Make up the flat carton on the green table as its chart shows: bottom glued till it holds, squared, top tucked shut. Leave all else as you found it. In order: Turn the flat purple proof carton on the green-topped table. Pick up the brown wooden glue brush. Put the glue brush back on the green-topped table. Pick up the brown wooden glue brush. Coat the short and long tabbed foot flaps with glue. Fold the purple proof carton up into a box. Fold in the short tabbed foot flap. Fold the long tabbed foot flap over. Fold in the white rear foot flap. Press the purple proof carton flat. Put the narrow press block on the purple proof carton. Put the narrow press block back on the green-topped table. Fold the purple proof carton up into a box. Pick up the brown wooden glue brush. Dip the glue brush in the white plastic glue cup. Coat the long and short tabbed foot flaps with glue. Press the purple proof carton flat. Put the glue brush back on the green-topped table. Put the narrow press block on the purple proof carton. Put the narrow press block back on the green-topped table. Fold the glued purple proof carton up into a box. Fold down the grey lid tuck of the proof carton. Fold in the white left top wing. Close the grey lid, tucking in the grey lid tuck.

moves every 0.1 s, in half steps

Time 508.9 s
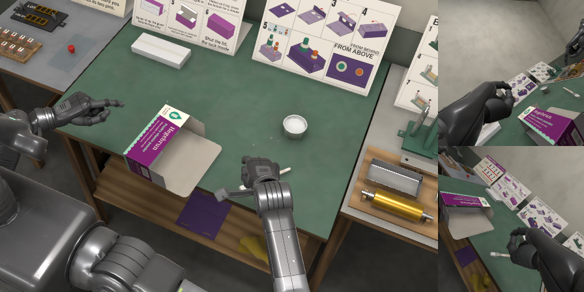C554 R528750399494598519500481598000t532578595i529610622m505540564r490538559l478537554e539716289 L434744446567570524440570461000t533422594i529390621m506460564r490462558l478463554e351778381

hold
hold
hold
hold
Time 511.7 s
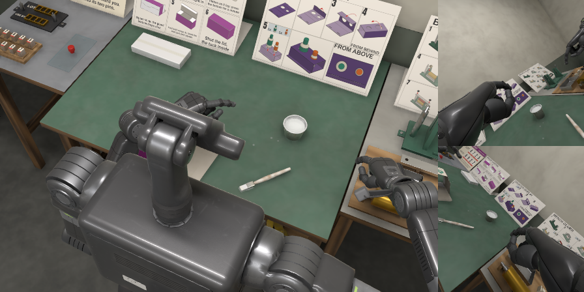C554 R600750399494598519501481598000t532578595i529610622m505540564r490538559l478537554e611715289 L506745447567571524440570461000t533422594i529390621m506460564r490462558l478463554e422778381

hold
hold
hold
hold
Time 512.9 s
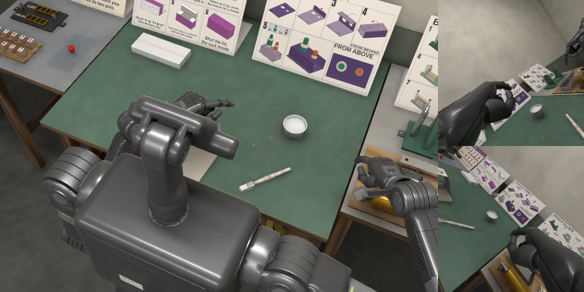C554 R599750399494598519501481598000t532578595i529610622m505540564r490538559l478537554e610715289 L506744446567571524440570461000t532427601i528390622m506461568r490463560l478463555e423778381

Lt490564530i494503502m499473553r498485551l501500533
Lt488571519i494504502m498441550r496452561l497472552
Lt487558504i496503501m499446528r497428542l492433539
Lt491533497l493436514
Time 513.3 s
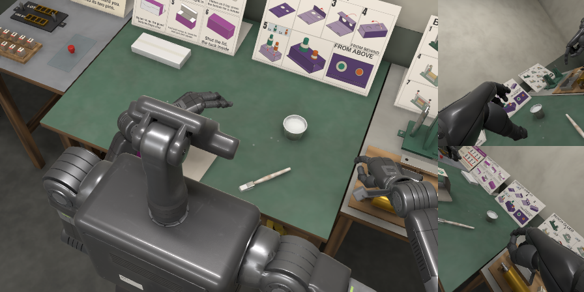C554 R599750399494598519501481598000t532578595i529610622m505540564r490538559l478537554e610715289 L506744446567571524440570461087t518502625i521394624m504407626r487409624l473419610e423778381

Lt495515497m500484500l498461494
Lm500489499r501492498
Lt499502499l500496497
Lm500497500
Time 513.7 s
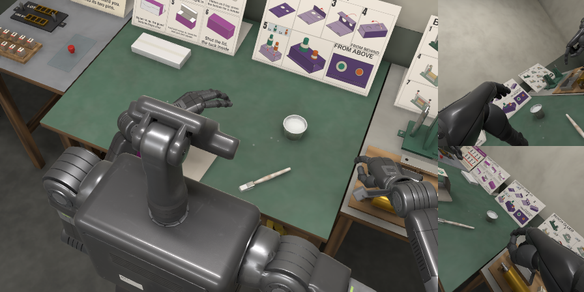C554 R599750399494598519501481598000t532578595i529610622m505540564r490538559l478537554e610715289 L506744446567571524440570461096t515512623i521395624m504394625r488394622l472398603e423778381

hold
hold
hold
hold
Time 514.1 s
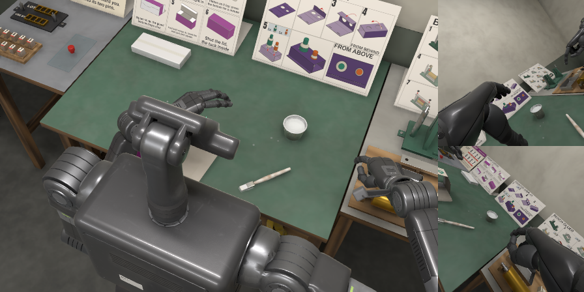C554 R599750399494598519501481598000t532578595i529610622m505540564r490538559l478537554e610715289 L506744446567571524440570461096t515512623i521395624m504394625r488394622l472399604e423778381

hold
hold
hold
L509504500503514507500t500496501i500503501m500501500r500501500l500502501
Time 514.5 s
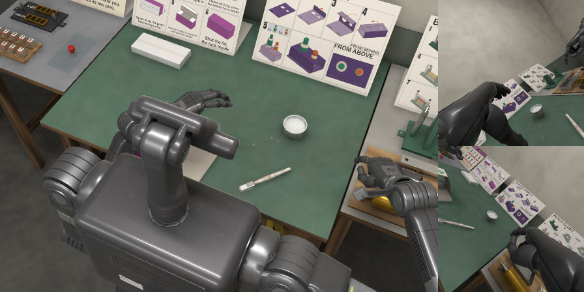C554 R599750399494598519501481598000t532578595i529610622m505540564r490538559l478537554e610715289 L506744446567571524440570461096t515512623i521395624m504394625r488394622l472399604e423778381

L519508498507528514500t500487502i500511502m500507500r500506500l500507503
L523512498510538517500t500483501i500516501m500512500r500511500l500511505
L525514497510538517500t500486501i500513500m500512500r500511500l500512503
L524514495509538518500t500488500i500510500m500512500r500511500l500513501
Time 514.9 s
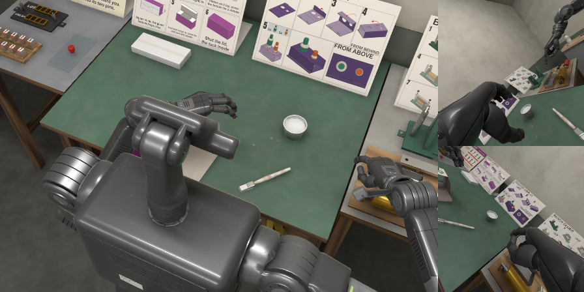C554 R599750399494598519501481598000t532578595i529610622m505540564r490538559l478537554e610715289 L510747445563577513425564481071t515495624i521411625m504406625r488406622l473414610e418774394

L526512494509538518500t500487500i500511500m500512500r500511500l500511500e507476570
L526510494509538518500t500487500i500512500m500512500r500511500l500510499
L526510494510538517500t500489500i500511500m500512500r500511500l500509500
L526512494510538517500t500491500i500512500m500512500r500512500l500504500
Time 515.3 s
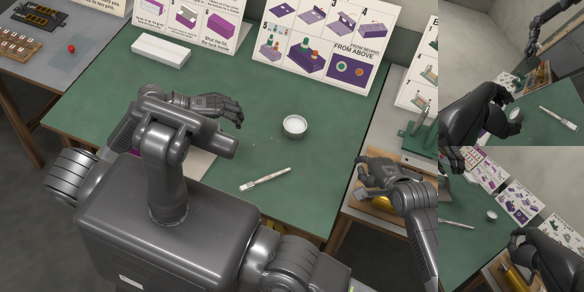C554 R599750399494598519501481598000t532578595i529610622m505540564r490538559l478537554e610715289 L515750443555584504416555505041t515480625i521425626m504422625r488420622l473428609e420770407

L524512495511538519500t500492500i500505500m500512500r500512500l500504500
L526512494509538520500t500498500i500505500m500505500r500507500
L526512494509538520500t500497500m500505500r500506500
L527512492509538518500t501494498i500506499m500502499
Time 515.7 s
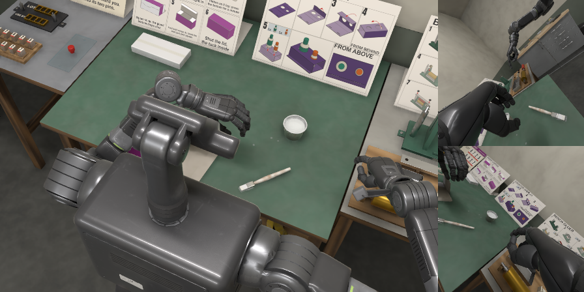C554 R599750399494598519501481598000t532578595i529610622m505540564r490538559l478537554e610715289 L520753442544590497415542530028t515475625i521432626m504431625r488430622l473430609e425764418

L527512492510538517500t500498500i500501500m500502500
L525512492510538517500m500501500
L525512492510538517500
L527510492509538518500t500501500
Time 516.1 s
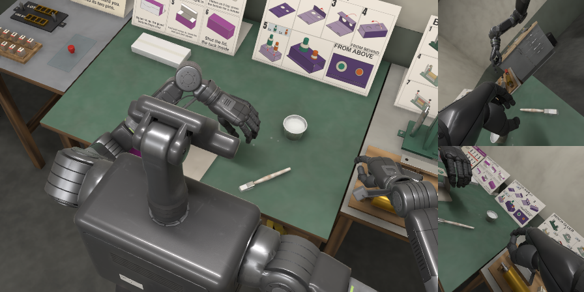C554 R599750399494598519501481598000t532578595i529610622m505540564r490538559l478537554e610715289 L525756440532595494421530553026t515473625i521433626m504432625r488432622l473430609e434758427

L527512492509538518500
L527512492511538519500
L526512490511536519500
L526512490510536517500
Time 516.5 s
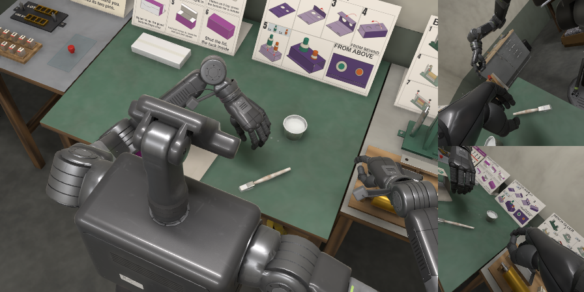C554 R600750399494598519501481598000t532578595i529610622m505540564r490538559l478537554e610715289 L530758438518598494434516573026t515474624i521433626m504432625r488432622l473430609e445751433

L528512489510538517500e553452528
L530520488510538517500e547440533
L533530486510536517500e547434533
L541554483508532516500e553454514
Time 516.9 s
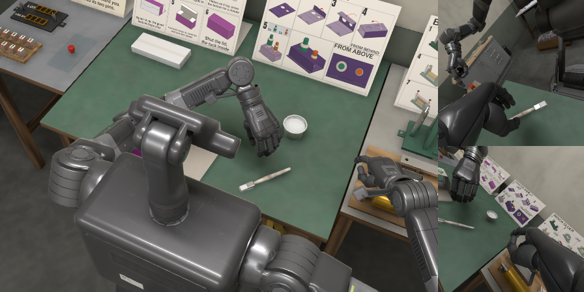C554 R599750399494598519501481598000t532578595i529610622m505540564r490538559l478537554e610715289 L536764436505600497453505588026t515474624i521433626m504432625r488432622l473430609e454740439

L548576479506526513500e564480494
L549594477505516506500
L544596477
L528566484
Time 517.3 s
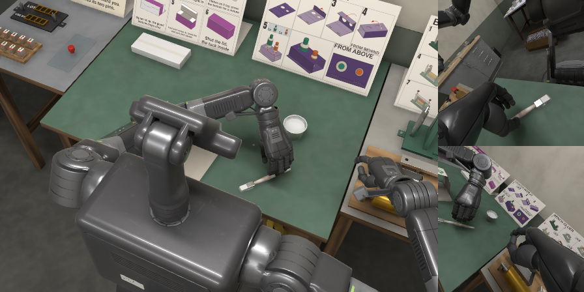C554 R600750399494598519501481598000t532578595i529610622m505540564r490538559l478537554e610715289 L545781432500600500462500592026t515474624i521433626m504432625r488432622l473430609e465740436

L510528493
hold
L497498499500500500500
hold
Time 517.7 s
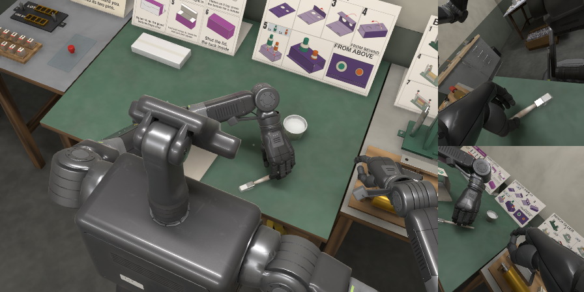C554 R599750399494598519500481598000t532578595i529610622m505540564r490538559l478537554e610715289 L546783431500600500462500592026t515474624i521433626m504432625r488432622l473430609e466741435

hold
hold
hold
hold
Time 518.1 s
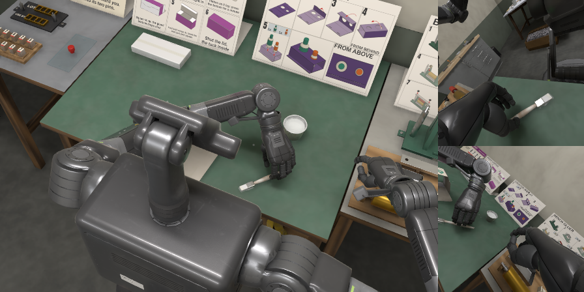C554 R600750399494598519501481598000t532578595i529610622m505540564r490538559l478537554e610715289 L546783431500600500462500592026t515474624i521433626m504432625r488432622l473430609e467741434

L496496500
hold
L497496499
hold
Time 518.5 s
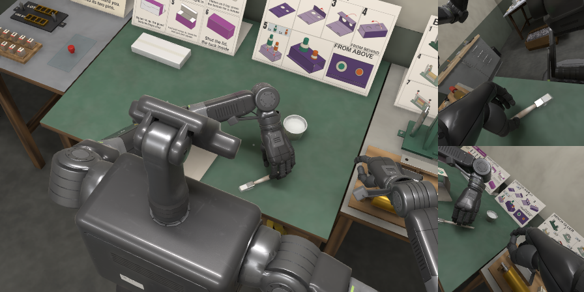C554 R600750399494598519501481598000t532578595i529610622m505540564r490538559l478537554e610715289 L546782431500600500462500592026t515474624i521433626m504432625r488432622l473430609e467741435

hold
L497510499
L497524499
L497534499
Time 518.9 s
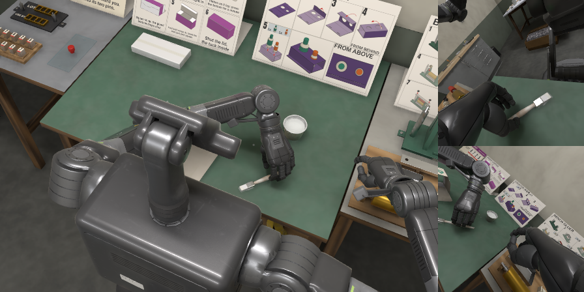C554 R600750399494598519501481598000t532578595i529610622m505540564r490538559l478537554e610715289 L546785431500600500462500592026t515474624i521433626m504432625r488432622l473430609e467741434

L497532499
L497526499
L497518499
L497514499
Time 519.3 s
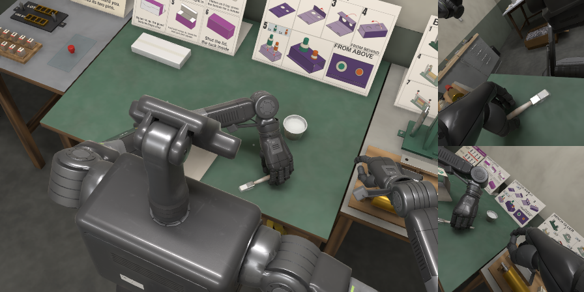C554 R600750399494598519501481598000t532578595i529610622m505540564r490538559l478537554e610715289 L546790431500600500462500592026t515474624i521433626m504432625r488432622l473430609e467743433

L498512501
L498508501
hold
L497500499
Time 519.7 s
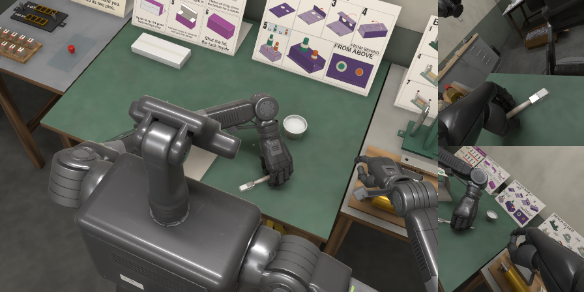C554 R599750399494598519501481598000t532578595i529610622m505540564r490538559l478537554e610715289 L546792431500600500462500592026t515474624i521433626m504432625r488432622l473430609e467744432

hold
hold
Lt500495500i500505500m500505500r500506500l500505500
hold
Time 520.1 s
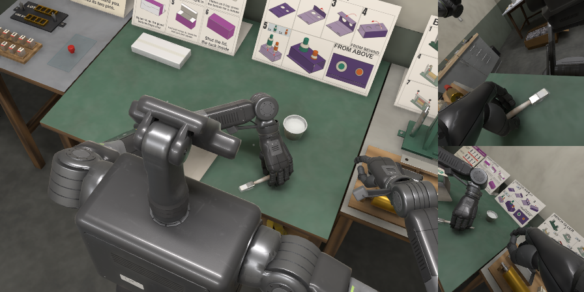C554 R600750399494598519501481598000t532578595i529610622m505540564r490538559l478537554e610715289 L546792431500600500462500592022t515471624i521435626m504435625r488435622l473433609e467744432

Lt500495500i500506500m500505500r500506500l500505500
Lt500496500i500506500m500505500r500506500l500505500
Lt500496500i500506500m500505500r500506500l500505500
Lt500496500i500507499m500505500r500506500l500505500
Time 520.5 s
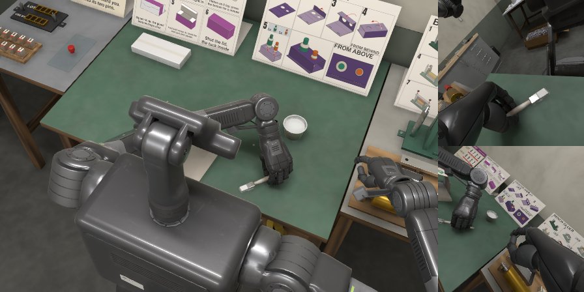C554 R599750399494598519501481598000t532578595i529610622m505540564r490538559l478537554e610715289 L546791431500600500462500592011t515467625i521440626m504441625r488442622l472439609e467744432

Lt499500500i500508499m500505500r500506499l500505500
Lt500497499i500503499m500500499l500506500
Lt501491497i500504498m500500499r500502500l500504500
Lt501485496i500505498m500500499r500501500
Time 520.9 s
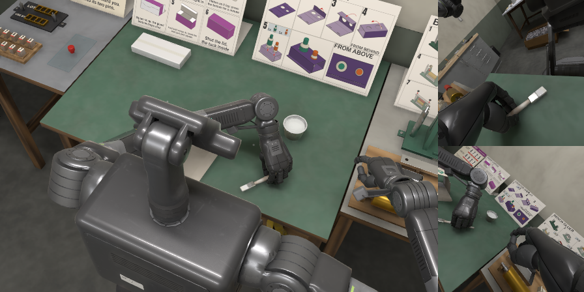C554 R599750399494598519501481598000t532578595i529610622m505540564r490538559l478537554e610715289 L545792431500600500462500592010t515467624i521442626m504442625r488446622l472445609e467744432

Lt501485495i500507497m500502499
L498500501t501487496i500508497m500503499r500503499
hold
Lt500488496i499509497
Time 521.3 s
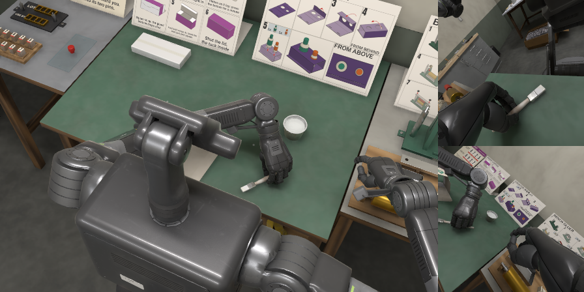C554 R600750399494598519501481598000t532578595i529610622m505540564r490538559l478537554e610715289 L546792431500600500462500592008t516465624i521441626m504443625r487447622l472446609e467744432

hold
hold
L498494501
L498486501
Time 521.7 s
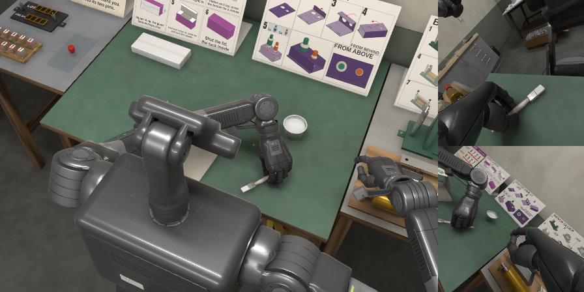C554 R599750399494598519501481598000t532578595i529610622m505540564r490538559l478537554e610715289 L545791431500600500462500592008t516465624i521441626m504443625r487447622l472446609e467744432

L498480501
L499474498
L497458499
L500438500
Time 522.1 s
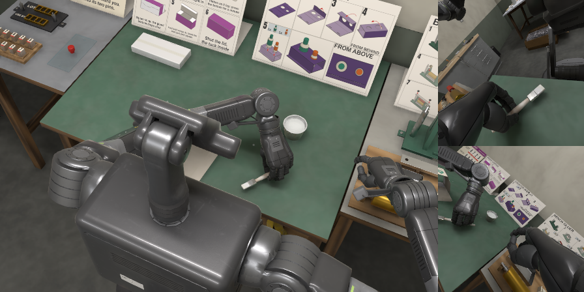C554 R600750399494598519501481598000t532578595i529610622m505540564r490538559l478537554e610715289 L545785431500600500462500592008t516465624i521441626m504443625r487447622l472446609e466743433

L504422509502498495500
L509420518505496491500
L520426537511494481500
L530438554518492472500
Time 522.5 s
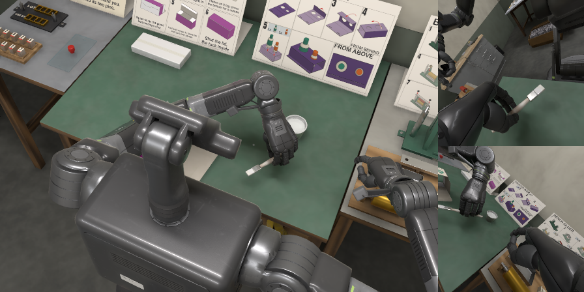C554 R600750399494598519501481598000t532578595i529610622m505540564r490538559l478537554e610715289 L549771436508600505459499591008t516465624i521441626m504443625r487447622l472446609e466738437

L535452565521492466500
L534460566521490466500e485484514
L533466564521490466500
L532464562520490464500t499488496r501503499
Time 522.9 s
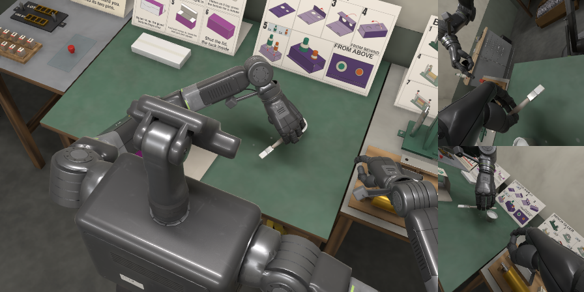C554 R600750399494598519501481598000t532578595i529610622m505540564r490538559l478537554e610715289 L557764449529594520453496588008t516465624i521441626m504443625r487447622l472446609e464735439

L531466561522490463500
L528468560523490465500
L528470558521490466500
L525472557521490466500
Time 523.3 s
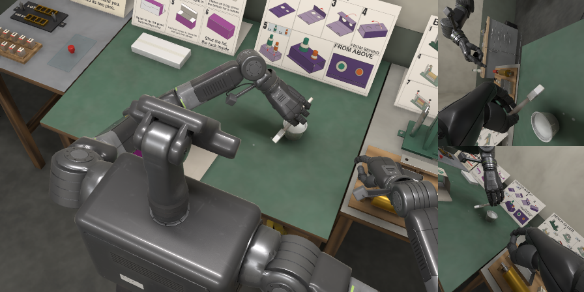C554 R600750399494598519501481598000t532578595i529610622m505540564r490538559l478537554e610715289 L563757461548581534446496584008t516466624i521441626m504443625r488447622l472446609e461735440

L524474555521490466500
L523476553523490465500
L524476555522490463500
L522482551520490464500
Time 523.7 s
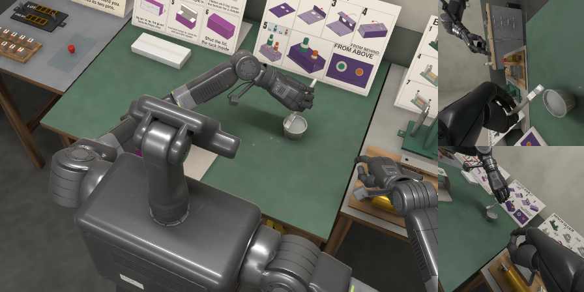C554 R600750399494598519501481598000t532578595i529610622m505540564r490538559l478537554e610715289 L569753472562562548440498580008t516466624i521441626m504443625r488447622l472446609e460739438

L520494546520490468500
L516510539517492474500
L509532524512496483500
L502544510505498491500
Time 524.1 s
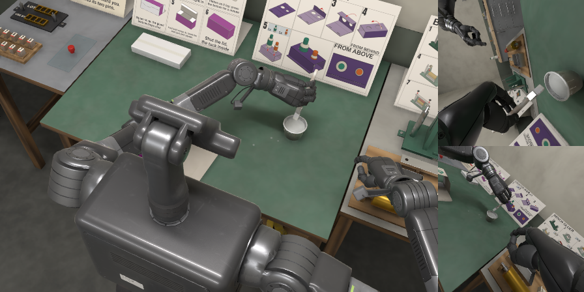C554 R600750399494598519501481598000t532578595i529610622m505540564r490538559l478537554e610715289 L572755479568548556437500577008t516466624i521441626m504443625r488447622l472446609e460743435

L500536500t498488496m500503499
hold
hold
hold
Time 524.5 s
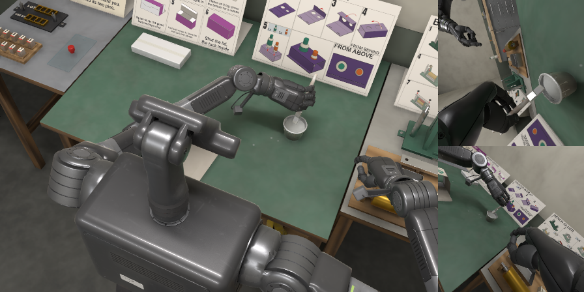C554 R600750399494598519501481598000t532578595i529610622m505540564r490538559l478537554e610715289 L573759479568547556436500577008t515466624i521442626m504443625r488447622l472446609e460745434

L496508500
L495518503
L495526503
L496526502
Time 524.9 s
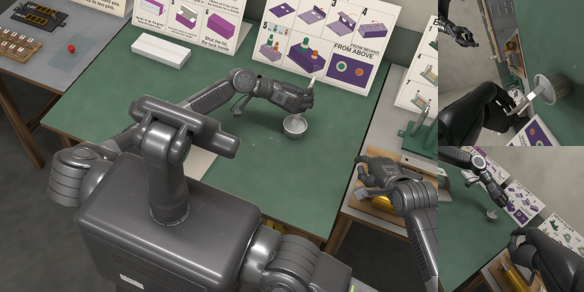C554 R600750399494598519501481598000t532578595i529610622m505540564r490538559l478537554e610715289 L572762479568547556436500577008t515466624i521442626m504443625r488447622l472446609e460746433

L497526499
L497524499
L497524499
L498522501
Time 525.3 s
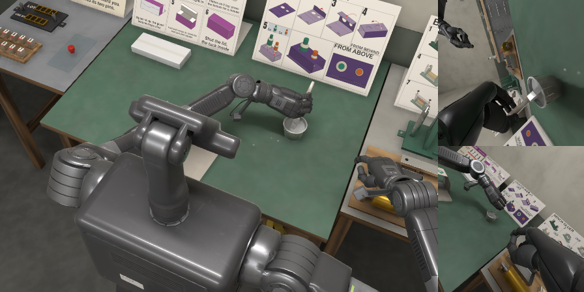C554 R600750399494598519501481598000t532578595i529610622m505540564r490538559l478537554e610715289 L572768480568547556436500577008t515466624i521442626m504443625r488447622l472446609e461748431

L500514500
L501504502
L501498502
L502496504t498488496i500508498
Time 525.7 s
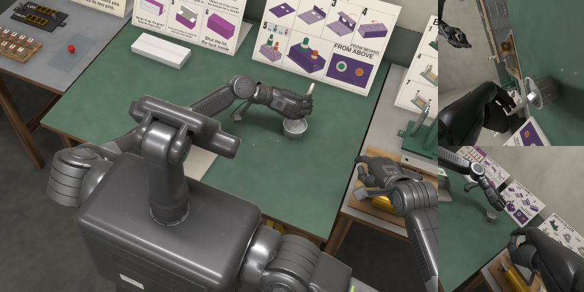C554 R600750399494598519501481598000t532578595i529610622m505540564r490538559l478537554e610715289 L573769480568547556436500577008t515466624i521442626m504443625r488447622l472446609e462748431

L498488501
L497476499
L495468498
L495466498
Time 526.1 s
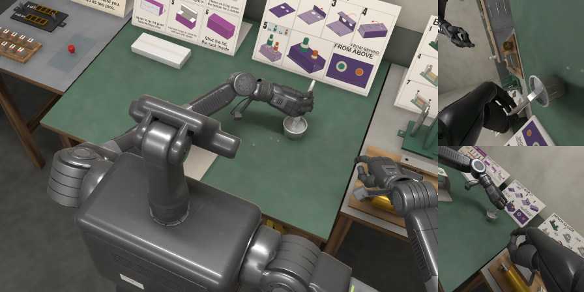C554 R600750399494598519501481598000t532578595i529610622m505540564r490538559l478537554e610715289 L572765480568547556436500577008t515466624i521442626m504443625r488447622l472446609e461747432

L495468498
L496470497
L496480497
hold
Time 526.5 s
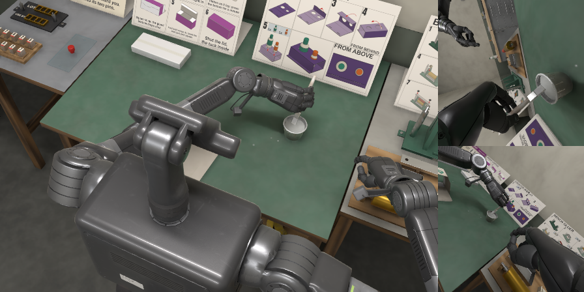C554 R600750399494598519501481598000t532578595i529610622m505540564r490538559l478537554e610715289 L572761479568547556436500577008t515466624i521442626m504443625r488447622l472446609e460746433

hold
hold
hold
hold
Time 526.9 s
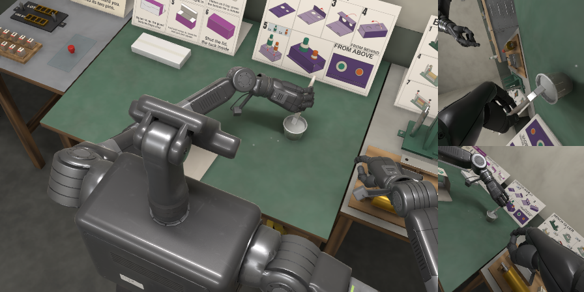C554 R600750399494598519501481598000t532578595i529610622m505540564r490538559l478537554e610715289 L572761480568547556436500577008t515466624i521442626m504443625r488447622l472446609e460746433

hold
hold
hold
hold
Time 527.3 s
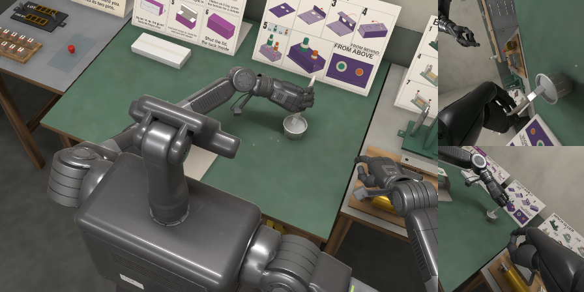C554 R600750399494598519501481598000t532578595i529610622m505540564r490538559l478537554e610715289 L572761480568547556436500577008t515466624i521442626m504443625r488447622l472446609e460746433

hold
hold
hold
hold
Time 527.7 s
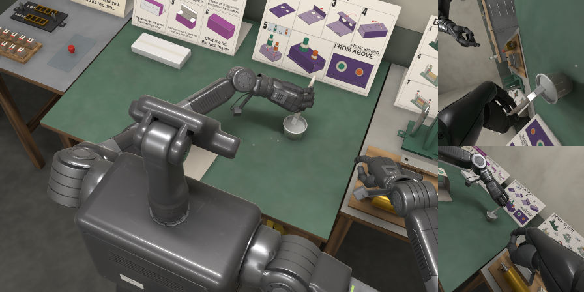C554 R600750399494598519501481598000t532578595i529610622m505540564r490538559l478537554e610715289 L572761480568547556436500577008t515466624i521442626m504443625r488447622l472446609e460746433

hold
hold
Lm501504498
hold
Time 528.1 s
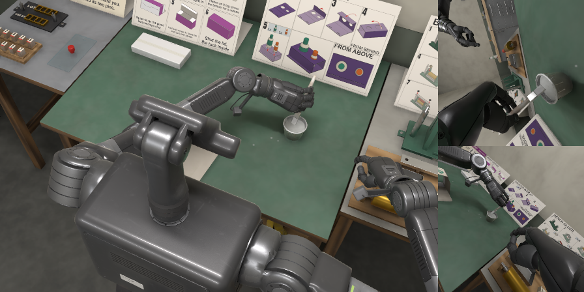C554 R600750399494598519501481598000t532578595i529610622m505540564r490538559l478537554e610715289 L572761479568547556436500577008t515466624i521442626m504443625r488447622l472446609e460746433

hold
hold
hold
hold
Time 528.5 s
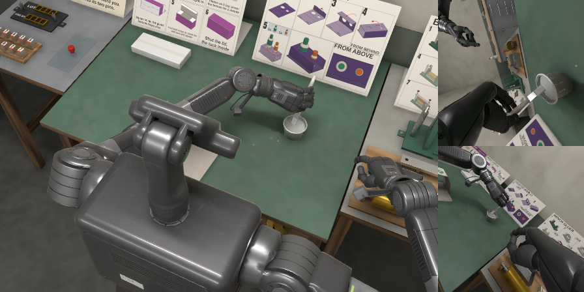C554 R600750399494598519501481598000t532578595i529610622m505540564r490538559l478537554e610715289 L572761479568547556436500577008t515466624i521442626m505444625r488447622l472446609e460746433

hold
L497494499
L497474499
L491452500499498498500
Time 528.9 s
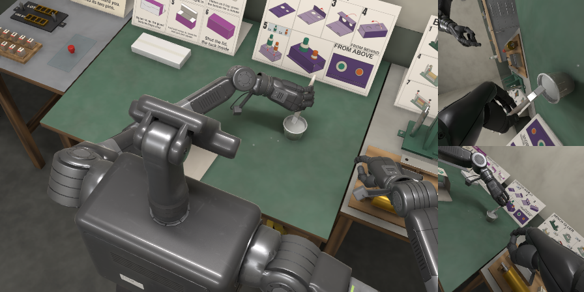C554 R600750399494598519501481598000t532578595i529610622m505540564r490538559l478537554e610715289 L572758479568547556436500577008t515466624i521442626m505444625r488447622l472446609e460746433

L470442497495488498500
L446450495488476499500
L428464488482468500500
L421474487479464499500
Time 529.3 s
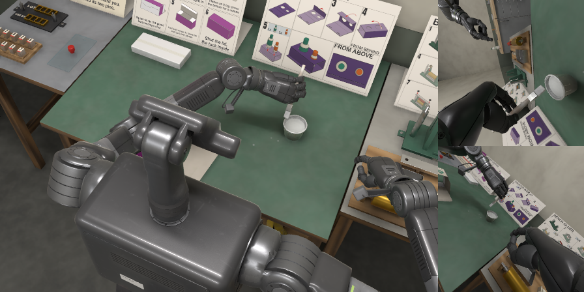C554 R599750399494598519501481598000t532578595i529610622m505540564r490538559l478537554e610715289 L562750478559552562425506566008t515466624i521442626m505444625r488447622l472446609e452747435

L416480487479462499500
L414482488479462499500
L414484488479462499500
L413484486478462500500
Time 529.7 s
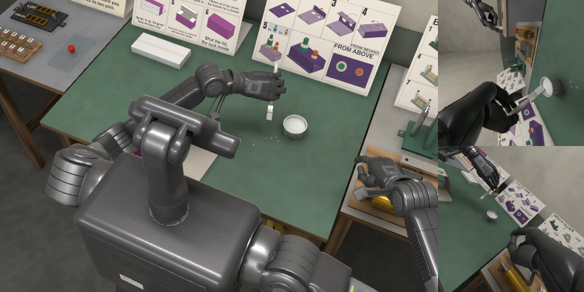C554 R599750399494598519501481598000t532578595i529610622m505540564r490538559l478537554e610715289 L545747476543560567411514544008t515466624i521442626m505444625r488447622l472446609e440752432

L414484481478462500500
L412484482479462499500
L411486480479462499500
L414486481479462499500t499488496m500503498r500503498
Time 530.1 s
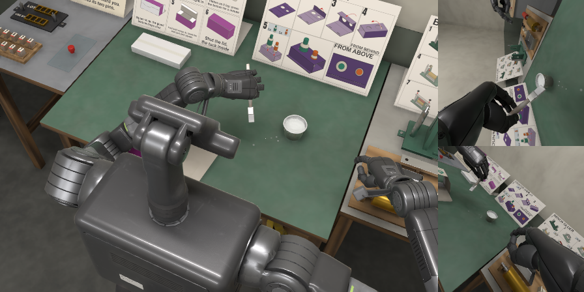C554 R599750399494598519501481598000t532578595i529610622m505540564r490538559l478537554e610715289 L528745473527569567404520519008t515466624i521442626m505444625r488447622l472446609e432757428

L420490481478462500500
L426492484478462500500
L436496486479462501500
L443498487479462501500t500488496r500501500
